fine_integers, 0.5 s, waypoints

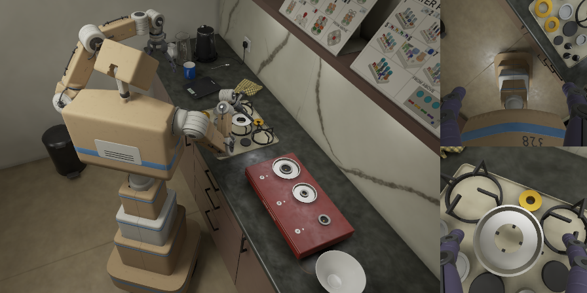R 513 -404 123, 49 -30 -82, -52 -86 0, 126, tips 0 -75 145, 0 75 146. L 347 -13 455, 0 0 -100, 0 -100 0, 126, tips 0 75 146, 0 -74 147. Base. Camera -925 -585 1333, 68 14 -72, 23 -97 3
51309,-40427,12282,27492,-7609,8574,12610,0,-7524,14542,0,7491,14627,34707,-1340,45493,-31393,2,26,12610,0,7457,14601,0,-7405,14655,0,0,0

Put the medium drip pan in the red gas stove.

51835,-39905,11758,27557,-7559,8644,12610,0,-7516,14545,0,7446,14575,34678,-1349,45491,-31403,2,28,12610,0,7457,14601,0,-7405,14655,-8,36,1
